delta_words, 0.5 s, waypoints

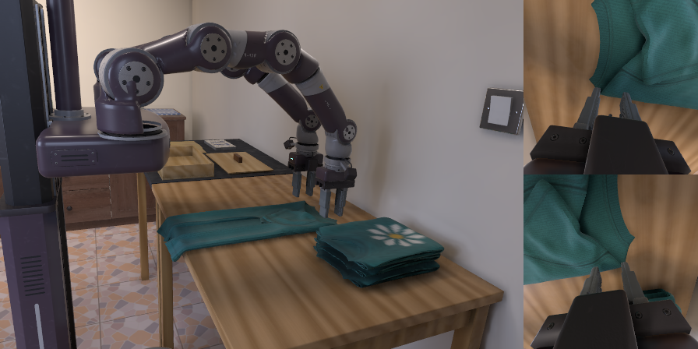R 209 386 1001, -1 100 0, 92 1 39, 36. L 146 384 1150, -1 100 0, -92 -1 -39, 36. Base. Camera 437, 1 28 96, 100 -5 0

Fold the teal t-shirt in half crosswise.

R right 1 down 32 away 3 tipaway 0 L down 33 away 2 B500500500
